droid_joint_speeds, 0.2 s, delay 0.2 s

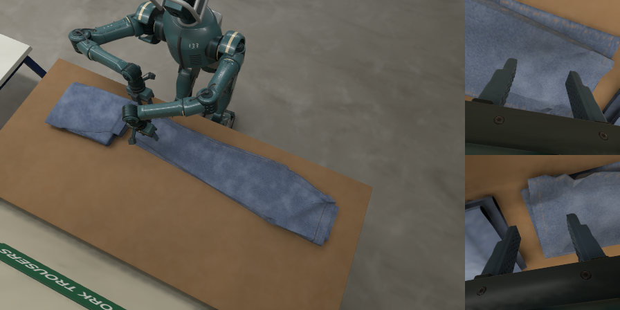R joints 103 34 -90 116 -87 87 -96, 408 -78 98, 19 7 -98, 1 100 7, 57. L joints 102 7 -94 63 -79 95 56, 533 15 97, -1 5 -100, -1 -100 -5, 60. Torso joints 249. Base. Camera 796 548 1181, -29 -13 -95, -41 91 0

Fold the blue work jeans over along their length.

[-0.05, -0.01, -0.04, 0.00, -0.07, -0.04, 0.01, 0.48, -0.05, -0.41, -0.02, -0.44, 0.00, 0.03, -0.03, 0.46, 0.000, 0.000, 0.000, 0.00]
